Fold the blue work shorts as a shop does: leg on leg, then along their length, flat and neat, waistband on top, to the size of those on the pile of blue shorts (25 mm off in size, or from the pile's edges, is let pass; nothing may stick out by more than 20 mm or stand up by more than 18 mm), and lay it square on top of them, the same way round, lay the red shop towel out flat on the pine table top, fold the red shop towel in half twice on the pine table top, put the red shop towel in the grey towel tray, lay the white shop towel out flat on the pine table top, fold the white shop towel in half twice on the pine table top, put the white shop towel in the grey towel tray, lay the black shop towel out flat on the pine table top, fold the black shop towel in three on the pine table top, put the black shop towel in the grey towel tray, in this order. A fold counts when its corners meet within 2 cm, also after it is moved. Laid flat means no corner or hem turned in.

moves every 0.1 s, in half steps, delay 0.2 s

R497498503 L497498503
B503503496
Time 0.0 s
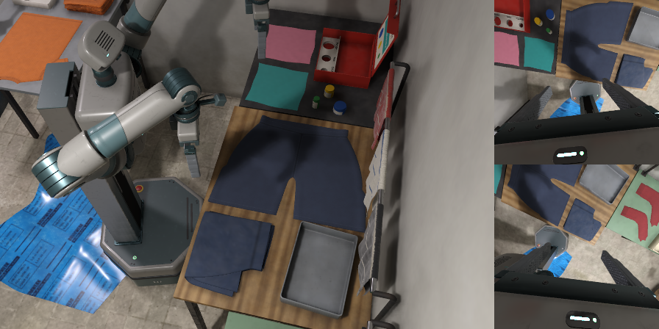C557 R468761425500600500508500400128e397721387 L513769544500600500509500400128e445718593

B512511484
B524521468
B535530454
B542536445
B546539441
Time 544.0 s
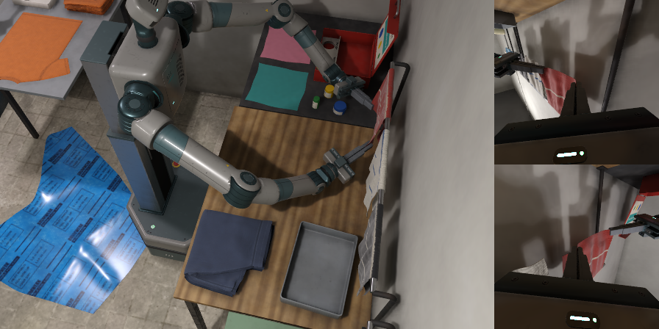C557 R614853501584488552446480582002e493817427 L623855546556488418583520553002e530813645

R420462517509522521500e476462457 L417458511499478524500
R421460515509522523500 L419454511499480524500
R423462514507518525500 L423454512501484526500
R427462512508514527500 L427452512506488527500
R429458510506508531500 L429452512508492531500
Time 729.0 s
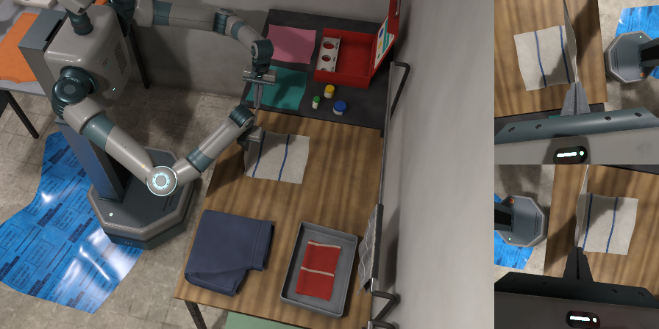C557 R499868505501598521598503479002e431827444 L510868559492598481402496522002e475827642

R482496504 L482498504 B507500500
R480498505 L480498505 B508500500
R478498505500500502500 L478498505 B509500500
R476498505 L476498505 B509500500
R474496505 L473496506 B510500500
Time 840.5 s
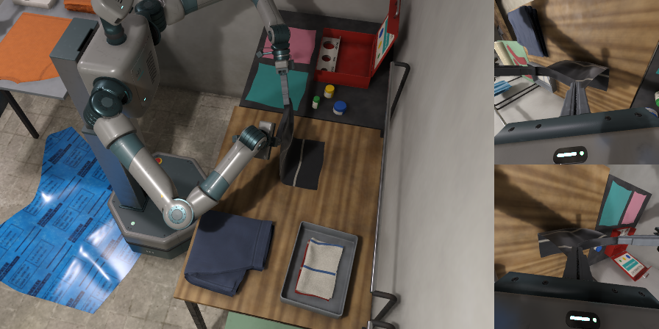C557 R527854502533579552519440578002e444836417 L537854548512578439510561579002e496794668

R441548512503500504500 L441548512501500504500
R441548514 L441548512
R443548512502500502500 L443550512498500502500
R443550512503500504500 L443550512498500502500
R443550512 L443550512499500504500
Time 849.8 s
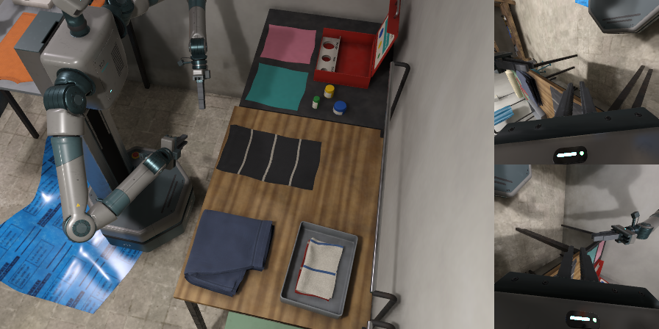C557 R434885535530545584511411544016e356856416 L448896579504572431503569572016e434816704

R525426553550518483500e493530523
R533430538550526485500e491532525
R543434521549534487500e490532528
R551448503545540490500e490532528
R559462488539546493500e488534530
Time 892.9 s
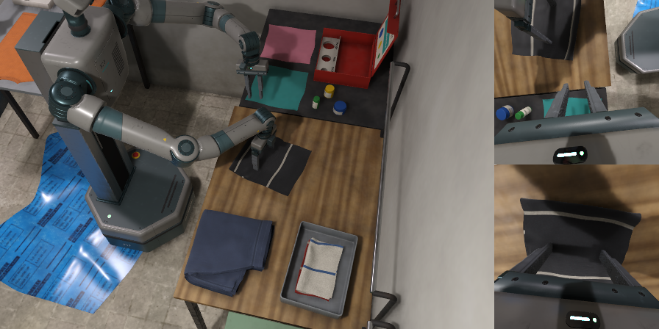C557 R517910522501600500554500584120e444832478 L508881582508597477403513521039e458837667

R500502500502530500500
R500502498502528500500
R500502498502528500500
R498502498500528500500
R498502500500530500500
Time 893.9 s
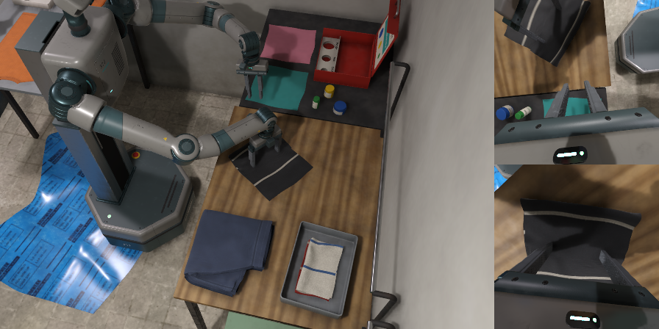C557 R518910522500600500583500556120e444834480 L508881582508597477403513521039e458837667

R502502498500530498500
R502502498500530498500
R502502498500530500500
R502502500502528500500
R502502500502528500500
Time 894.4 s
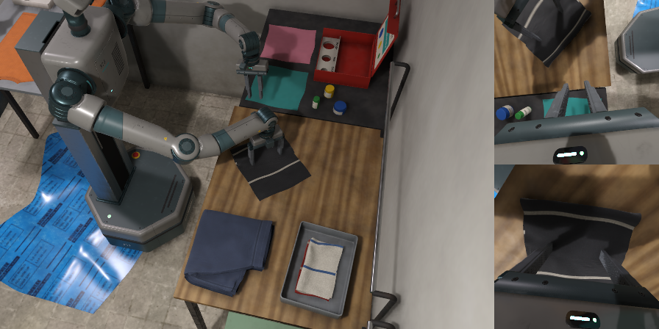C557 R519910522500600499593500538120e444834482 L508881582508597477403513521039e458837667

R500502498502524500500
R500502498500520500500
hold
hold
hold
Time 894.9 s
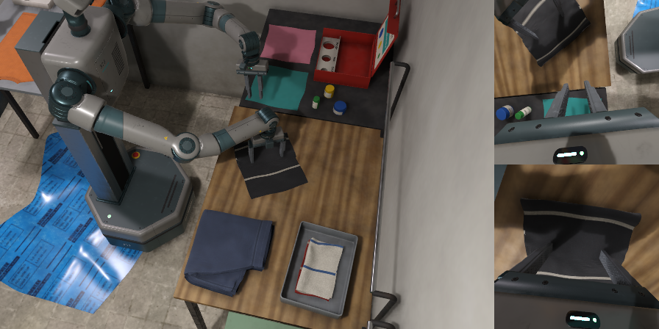C557 R520910522500600500597500523120e444834483 L508881582508597477403513521039e458837667

hold
R498502498500506500500
R498502498500512500500
R500502498500520500500
R500502498500526498500
R500502498500530498500
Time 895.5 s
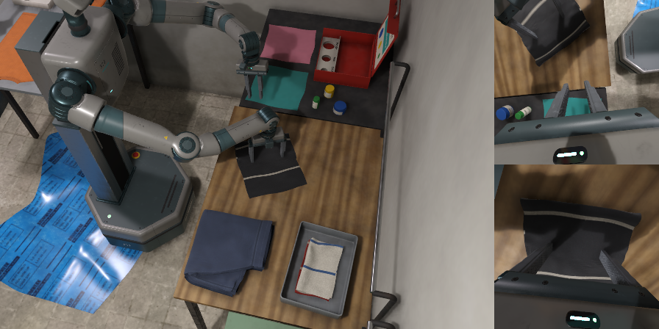C557 R521910522500600499599500516120e444834483 L508881582508597477403513521039e458837667

R500502500502532500500
R502502500502532500500
R502502500502532500500
R502502498500532498500e503498510
R500502498500532500500
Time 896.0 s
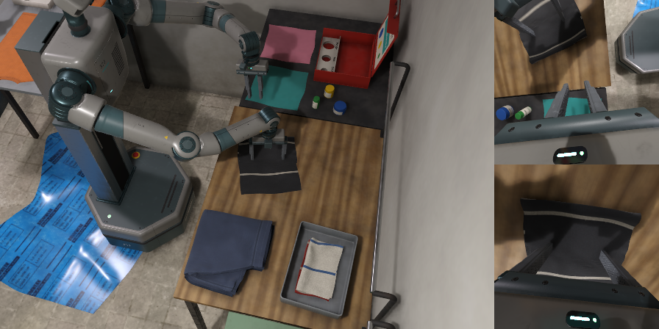C557 R521910522500600500600500496120e444835485 L508881582508597477403513521039e458837667

R500502500500534500500
R500502500500534500500
R500502500500532498500
R498502498500532498500
R498502498500532500500
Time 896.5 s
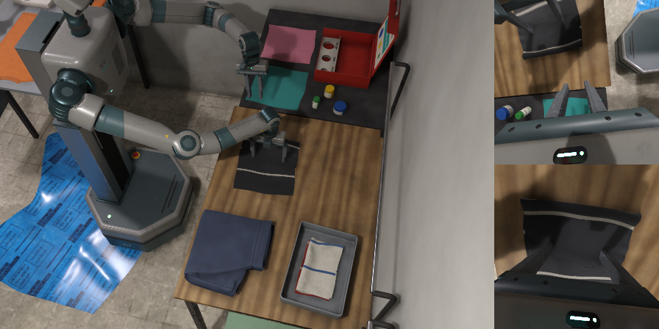C557 R522910522500600499597500474120e445834486 L508881582508597477403513521039e458837667

R498502500500532500500
R498502500500532500500
R498502500500532498500
R498502498500532498500
R498502498500532498500
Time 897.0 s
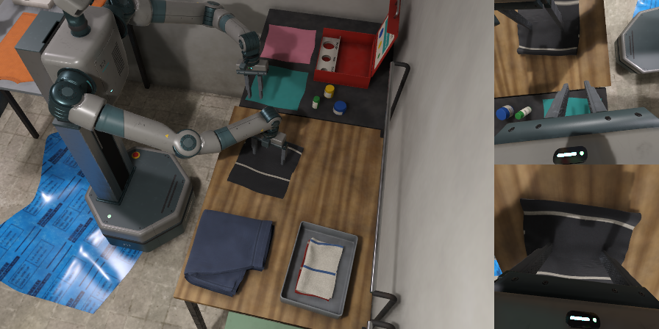C557 R522910522500600499589500454120e445835487 L508881582508597477403513521039e458837667

R500502498500532500500
R500502500500532500500
R500502500500532498500
R498502500500532498500
R496502499500532498500
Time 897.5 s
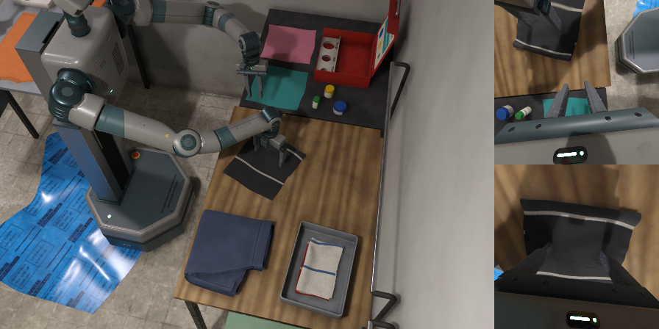C557 R523910522500600499576500435120e445835488 L508881582508597477403513521039e458837667

R498502500500532500500
R498502500500534500500
R498502500500532498500
R496502499500532498500
R496502499500532498500
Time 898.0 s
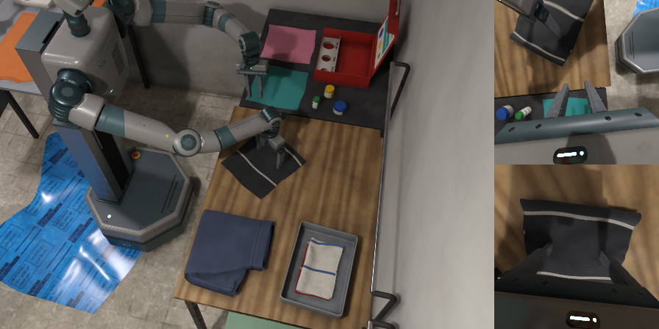C557 R523910523500600499560500420120e445836489 L508881582508597477403513521039e458837667

R496502499500532500500e503496508
R494502501500532500500
R492502501500532500500
R490502501500534500500
R490502501500532500500
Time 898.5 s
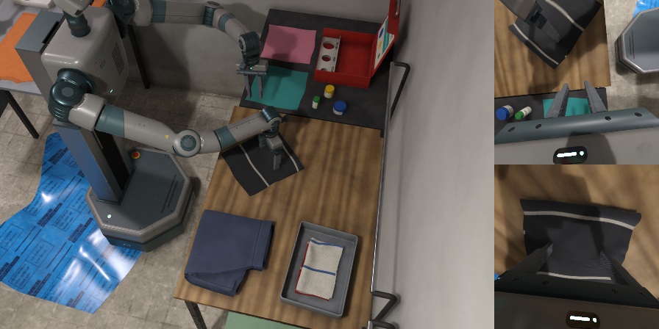C557 R522910523500600500541500409120e444836489 L508881582508597477403513521039e458837667

R490502501500532500500
R488502502500532498500
R488502502500532498500
R486502502500532500500
R488502502500532500500
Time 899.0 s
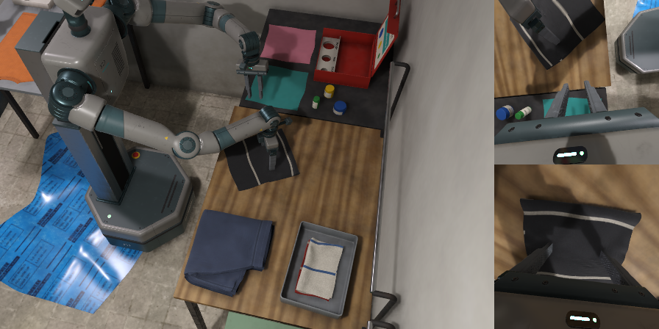C557 R521910524500600500520500402120e443839488 L508881582508597477403513521039e458837667

R486502502500532500500
R482502502500532500500
R480502501500532500500
R476502501500532500500
R474502501500532500500
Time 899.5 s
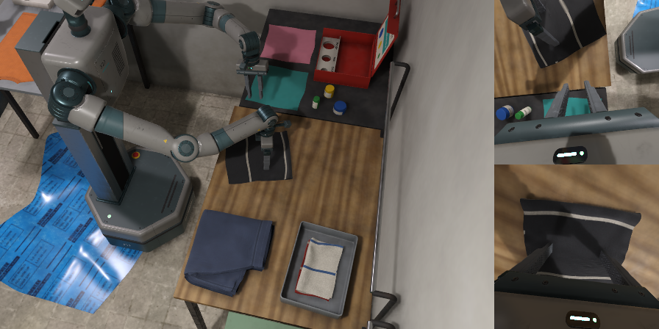C557 R519910524500600500498500400120e442841487 L508881582508597477403513521039e458837667

R474502503500532500500
R476502503500528500500
R480502503500520502500
R486502502500512502500
hold
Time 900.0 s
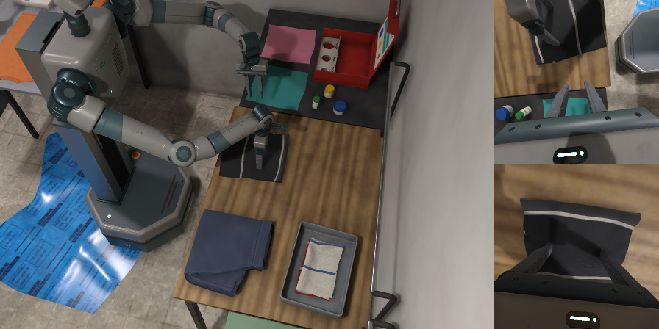C557 R515910525500600500478500402120e439845485 L508881582508597477403513521039e458837667

R494502499
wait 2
R492502499
R488502500500502500500
R482502500
R478502501500504500500
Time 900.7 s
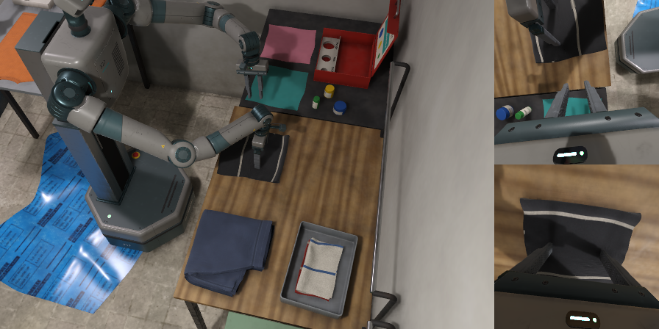C557 R514910525500600500475500403120e439846484 L508881582508597477403513521039e458837667

R474502501
R474502503500504500500
R474502503
R474502503500504500500e495506493
R474502503
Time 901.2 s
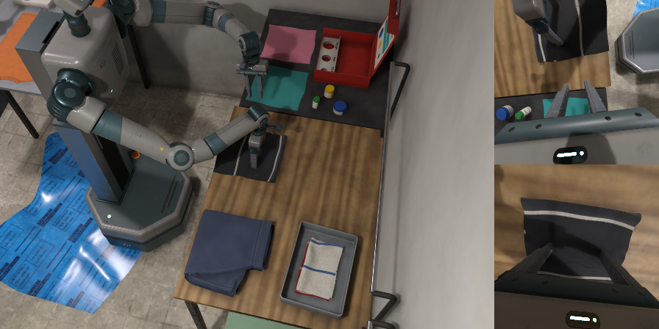C557 R510910526500600500473500404120e437849482 L508881582508597477403513521039e458837667

R476502501500504502500
R478502501
R482502500
hold
hold
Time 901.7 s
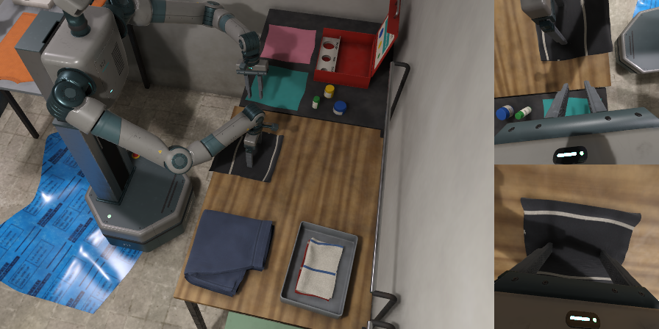C557 R506910527500600500471500404120e435850480 L508881582508597477403513521039e458836667

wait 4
R498502498500498500500
R500502498500496500500
hold
R500502498500496500500
hold
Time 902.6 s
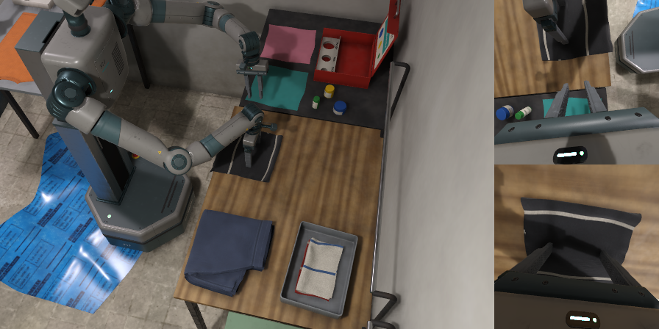C557 R506910527500600500472500404120e435850480 L508881582508597477403513521039e458836667

hold
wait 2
R498488498
R498476498
R498474498
hold
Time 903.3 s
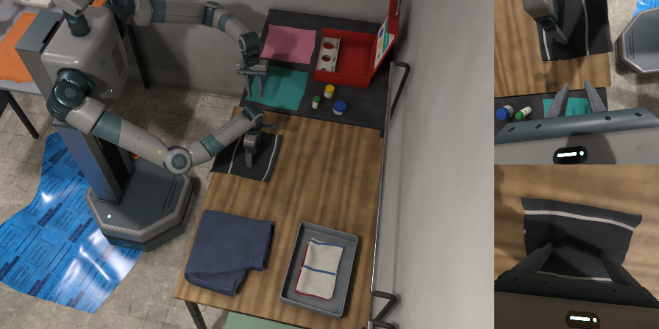C557 R506909527499600500473500404120e435850480 L508881582508597477403513521039e458837667

hold
hold
hold
R498496500 L483502496499500496500
R498494500 L465506493497500492503
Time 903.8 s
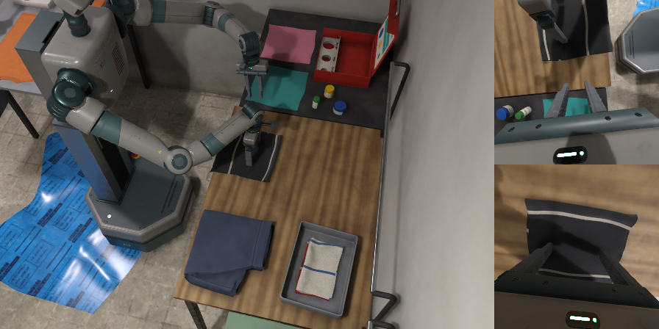C557 R506907527500600500473500404120e436849479 L508881582508597477403513521039e458836667

R498486498500498500500 L442514488496500488500
R496478497500496500497 L429516483496500484500
R495474495500488498500 L429516479496502484500
R493474493499478496495 L441514480498502486500
R489476489501468494500 L457510483499500490500
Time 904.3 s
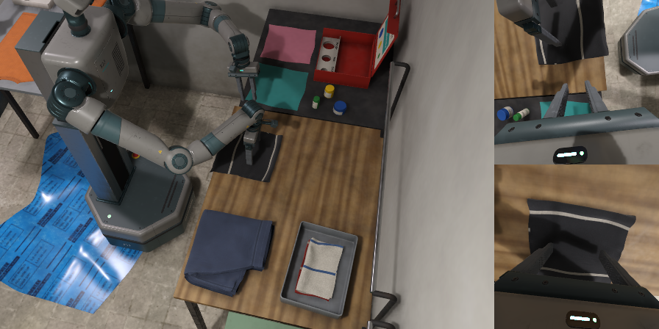C557 R506904527500600500476500403117e436848479 L498883580516595475405522521042e453840671

R484474486501460494495 L470506486499500494500
R475474481501456494500 L476504487497500494500
R471472480501454492495 L478502489
R465470476501454492500 L478504489499500494500
R460468475501454492496 L480502488499500494503
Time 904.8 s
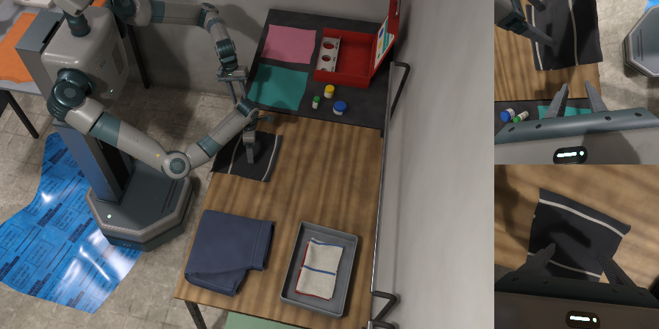C557 R503899524505600501503501400102e434847471 L492885577522594474406528520042e450844672

R458470473501454494500 L480502488499500494500
R456472472501454494495 L483502490499500494500
R456476474501454494500 L483504490499500494500
R454480474501454492495 L483504490499500494500
R456486476501456492500 L483504490499500494500
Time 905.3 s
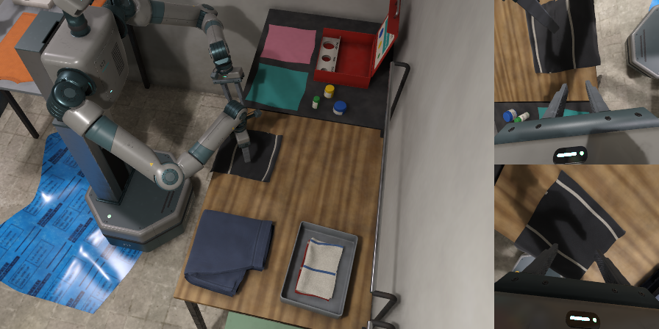C557 R495893519510599504535500406093e429847459 L488886575526593473407532520045e449846672

R456492476499456490495 L483504492499500494500
R459496477496458486500 L485504494499500494500
R459498477492458483496 L485504494499500494503
R456498476491458481500 L485506496499500492500
R454498476489458481496 L485506496497500492500
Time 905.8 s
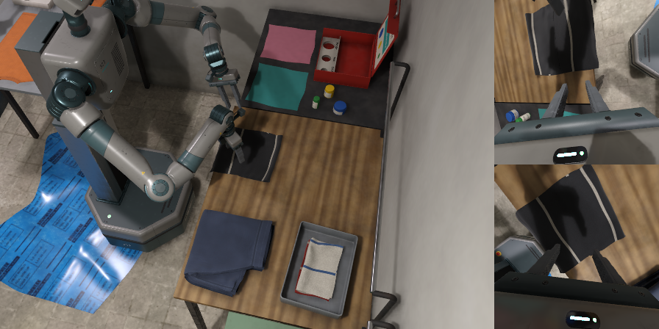C557 R485892513518598506565492424079e422847447 L485887574530591472409536520048e448848672

R452498476491460481500 L487506496497500492500
R452498476491460479495e454490442 L487506496499500492500
R453498478491460479500 L487506496499500492500
R453498478491458479496 L487506496499500492500
R453498480491458481500 L485508496499500494500
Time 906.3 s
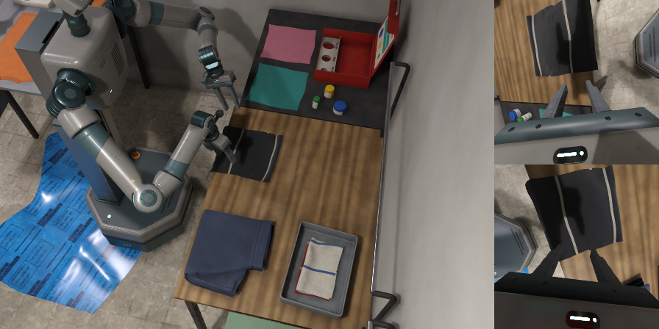C557 R477892509530595506580478444070e412846435 L483889573535589471411541520048e445850673

R453500482489460481495 L485510496499500494503
R456498488489460481500 L483510496499500492500
R459500491489462479500 L483510496497500490500
R455504494490470473500 L477516497496500484500
R449512497490480467497 L467524496495500476500
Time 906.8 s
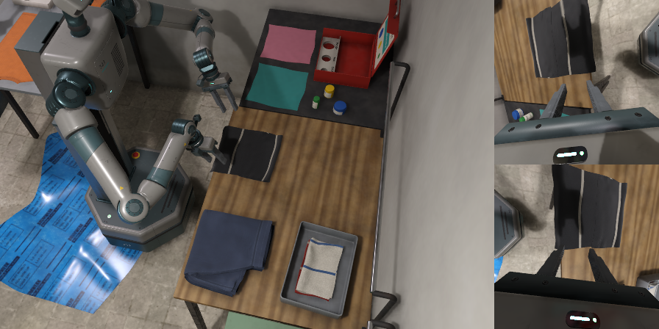C557 R468892506541591509589463472061e402844425 L480891572539587470413546519051e442853673

R441524500491490461500 L455532494494500469500
R440532502490496457500 L445538495493500463503
R442542504490500455500 L441542496491500461500
R448546505490500453500 L443544495491500461503
R458546504490500453500 L453542494491500459500
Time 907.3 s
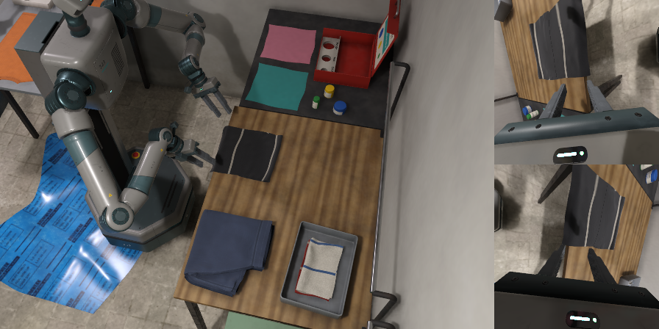C557 R457897505563578507577439483058e385852421 L472898571556575467425564517054e430862677

R470542502490500453500 L464538491491500459500
R480534505490500453500 L474532489492500457500
R489530508490500453500 L484528488492500455503
R493526509490500453500e443542526 L488526487490500453500
R495524511490500453500 L490526487490500453500
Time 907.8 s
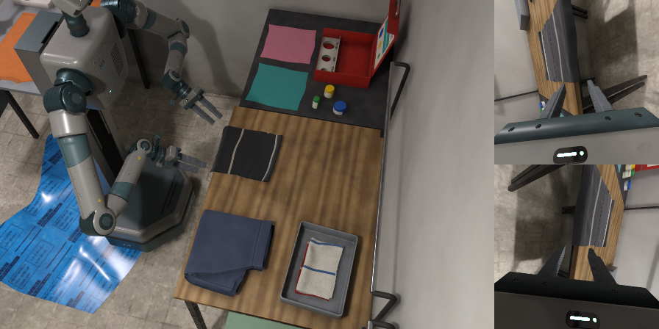C557 R451906506584553502553416488058e366864425 L464906569576554463446584512058e410873679

R495522511490500453500 L490522487490500453500e438530490
R498518512490500453503 L490518489490500453500e450528484
R498512512490498453500 L495512491490500453500
R502506512490498453500 L496506488490502455503
R510498511490500453500 L504500485492502455500
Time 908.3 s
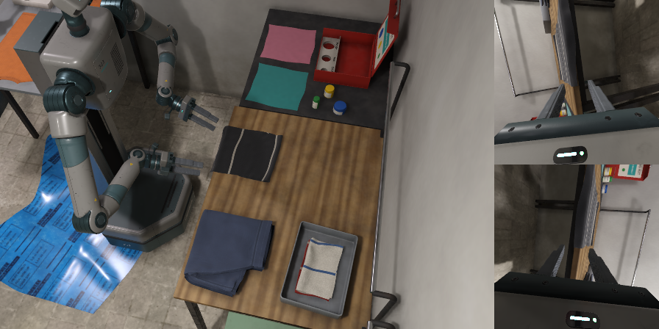C557 R451911508597523499523403495061e357873432 L463911567589523460477597505058e398879677

R519494508490500455500 L514494484492500455500
R531490504491500459500 L526492484490500457500
R540490499493500463500 L536490485491500463500
R544492494495500474500 L543492486495500474500
R542494494e534502512 L541494489
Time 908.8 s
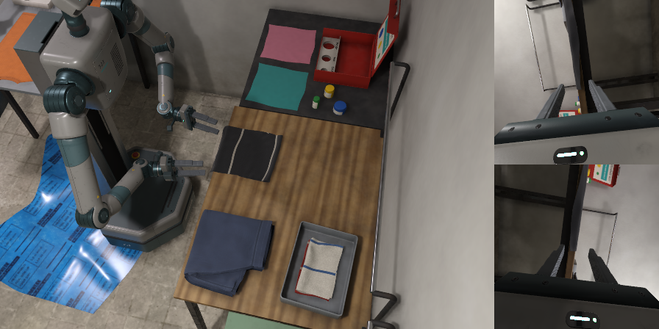C557 R455910509600492499492400502061e358879440 L467911563591492459508600498061e396884669

R527496494 L529494494
R514496498
hold
hold
hold
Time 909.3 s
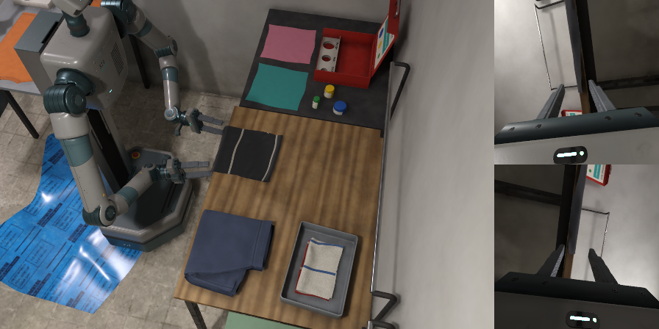C557 R461910508599486499486401503061e363879441 L472910562590487459514599497061e399885666

hold
hold
R500500500
hold
R500500502 L500500500
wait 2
L498498500
